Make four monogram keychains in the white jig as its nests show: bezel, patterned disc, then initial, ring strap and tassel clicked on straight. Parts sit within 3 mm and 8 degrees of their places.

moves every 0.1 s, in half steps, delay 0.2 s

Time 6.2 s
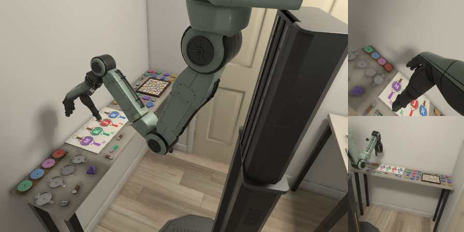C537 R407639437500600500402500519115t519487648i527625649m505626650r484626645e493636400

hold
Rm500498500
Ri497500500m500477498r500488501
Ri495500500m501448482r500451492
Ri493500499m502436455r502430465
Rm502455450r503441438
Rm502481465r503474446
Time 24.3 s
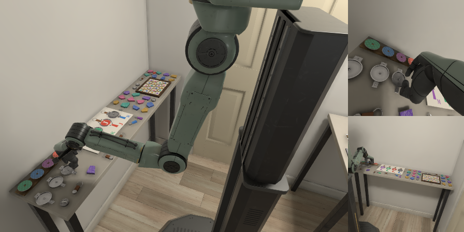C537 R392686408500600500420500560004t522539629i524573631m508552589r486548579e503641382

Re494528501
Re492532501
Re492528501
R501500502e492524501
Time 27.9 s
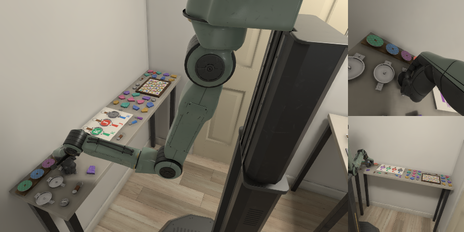C537 R389694407500600500420501560000t522545629i525565631m508552586r486549576e500649383

Rm500500496r500500497
Rm500500496r500501497
Rm500500496r500501497
hold
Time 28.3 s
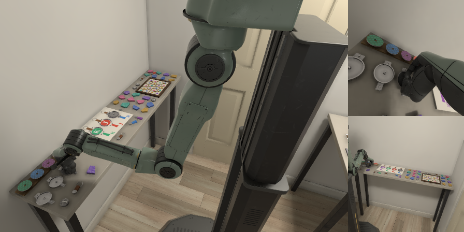C537 R389693407500600500420500560000t522545629i525565631m508552581r486549573e500649383

R499498498m500501497r500501497
R500488500
R501472502
R505456517502500499500m500501499r500502499
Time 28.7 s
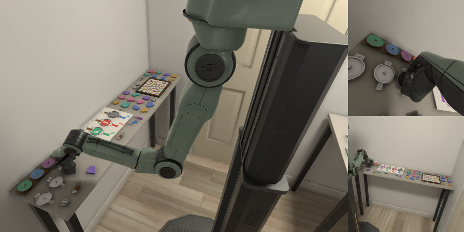C537 R389693407500600500420501560000t522545629i525565631m508553577r486550569e500649383

R510448537
R517464569502502499500
R524486594
R528498603502502499500
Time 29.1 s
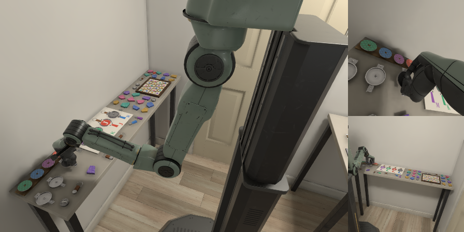C537 R390684413500600501420500560000t522545629i525565631m508554576r486552568e499648383

R527502606504502498500
R527502606504502498500
R529502605504502498500
R528502603504502498500
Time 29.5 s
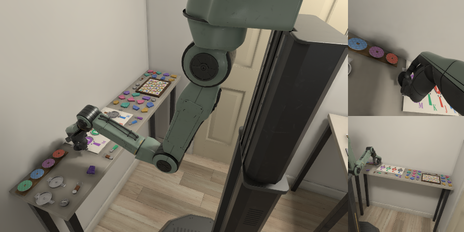C537 R395683433501600502421500561000t522545629i525565631m508554576r486552568e499648388

R528502603504502498500
R528500603504502498500
R528500603504502498500
R526500604504502498500
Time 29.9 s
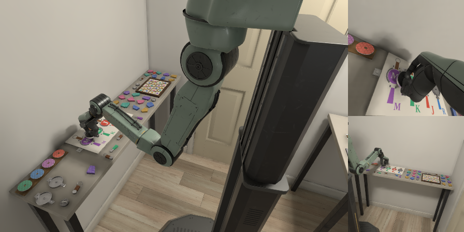C537 R402684459503600503421500562000t522545629i525565631m508554576r486552568e498647395

R525502602504502500500
R525508592504502500500
R522516575
R511522545502502499500
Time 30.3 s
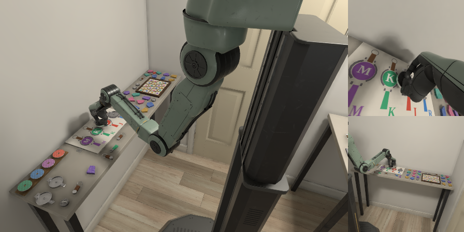C537 R408684482503600505422499563000t522545629i525565631m508554576r486552568e495644405

R505524515
R501514502
hold
hold
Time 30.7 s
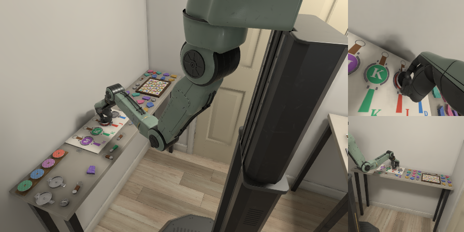C537 R410689490504600506423499563000t522545629i525565631m508554576r486552568e494642410

hold
hold
R499504498503500501500
R499508498503500503500
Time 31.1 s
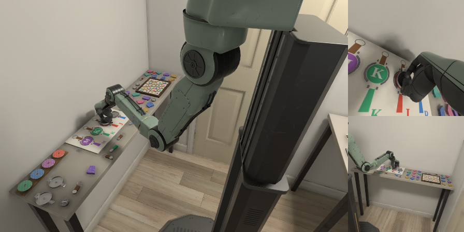C537 R410689490504600506423499564000t522545629i525565631m508554576r486552568e494642410

R499506498
R498504496
R498502495
R499502494
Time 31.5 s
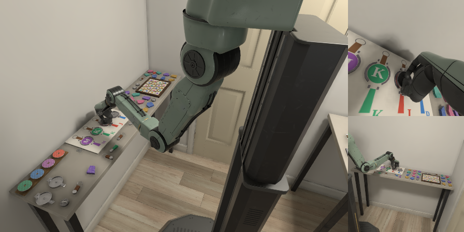C537 R410690490502600508423497563000t522545629i525565631m508554576r486552568e494643409

R500500496498500501500
hold
R498502496495500502500
R499504498491500504500
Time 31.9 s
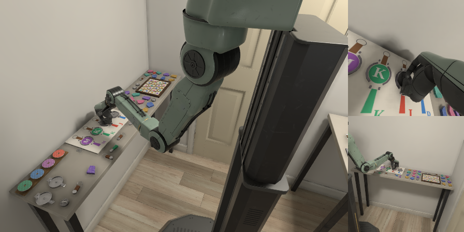C537 R410691490502600507423497564000t522545629i525565631m508554576r486552568e495643409

R502504499490500502500
R502504499492500501500t501505498i501495497
Rt500501499i500498499
Rt500499500i500501500
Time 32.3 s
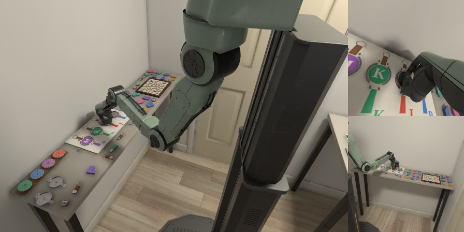C537 R410691490500600502423499564000t522545629i525565631m508554576r486552568e494642410

hold
Rt500498500i500501500
Rt500498500
Rt500496500i500503499
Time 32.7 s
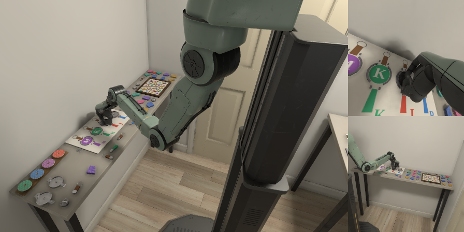C537 R410691489500600500423500564000t522545629i525567632m508554576r486552568e494642411

Rt500496500i499506499m500499504r500498503
Rt500498500m500498508r500497507
Rm500498509r500497508
Rt501500500m500500508r500499507
Ri500499500m499500506r500499505
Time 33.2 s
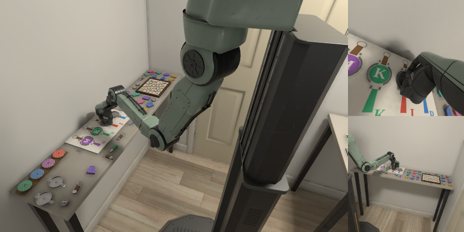C537 R410691489500600500423500564003t521540629i524572631m508553580r486550571e494642411

Ri500499500m500500503
Rm500500502r500500502
hold
R500498500
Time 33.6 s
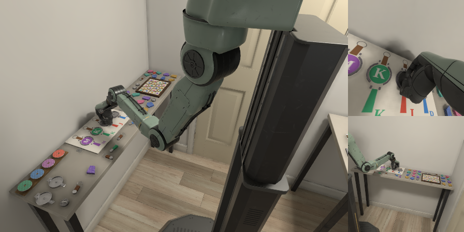C537 R410691489500600500423500564003t522540629i524572631m508552589r486548579e494642411

R500488500
R498474496t500499500i500501500
R495464478
R489462455
R482476425500498500500
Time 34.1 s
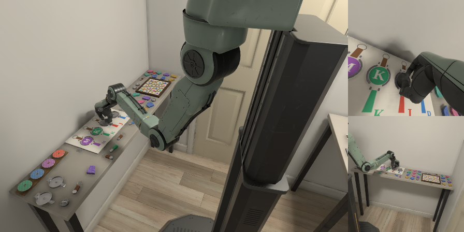C537 R410687489500600501423499564003t522540629i524573631m508552589r486549580e494642411

R476494406
R475504398
R474504396497498499500
R475504398
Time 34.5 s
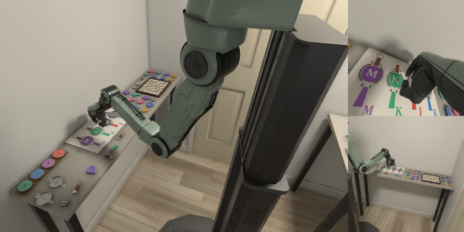C537 R405683472499600501423499563004t522539629i524573631m508552589r486549580e496645403

R475504398
R474504396500498500500
R475504398500496500500
R475504398
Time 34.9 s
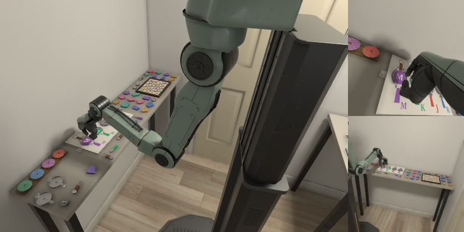C537 R400684449500600501422500563004t522539629i524573631m508552589r486549580e499648394

R475504398497498499500
R473502398
R473502398498498501500
R475504398
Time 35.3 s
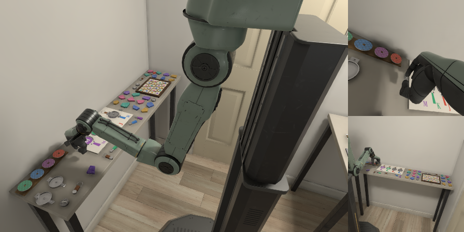C537 R394685426500600501421500561004t522539629i524573631m508552589r486549580e501649387

R475504399
R478502409499498498500
R481502423
R487502445498498501500
